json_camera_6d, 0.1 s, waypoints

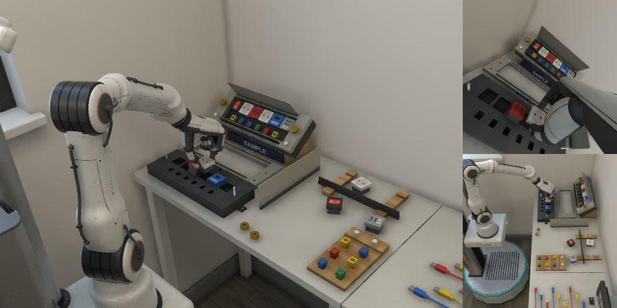R -84 18 1585, 9 86 50, 72 -40 56, 23, tips 22 37 176, 21 97 178, 9 64 89, -14 61 80, -31 60 72. Base. Camera 929, -8 -85 -52
{"arm": {"position": [-0.084, 0.018, 1.585], "rotation": [-0.686, -0.315, 0.656, 0.723, -0.404, 0.561], "gripper": 0.023, "thumb": [0.022, 0.037, 0.176], "index": [0.021, 0.097, 0.178], "middle": [0.009, 0.064, 0.089], "ring": [-0.014, 0.061, 0.080], "little": [-0.031, 0.060, 0.072]}, "base": [0.000, 0.000, 0.000]}

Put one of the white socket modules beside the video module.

{"arm": {"position": [-0.085, 0.023, 1.590], "rotation": [-0.690, -0.327, 0.645, 0.719, -0.406, 0.563], "gripper": 0.007, "thumb": [0.023, 0.058, 0.171], "index": [0.025, 0.074, 0.172], "middle": [0.009, 0.064, 0.089], "ring": [-0.015, 0.061, 0.080], "little": [-0.031, 0.060, 0.072]}, "base": [0.000, 0.000, -0.001]}
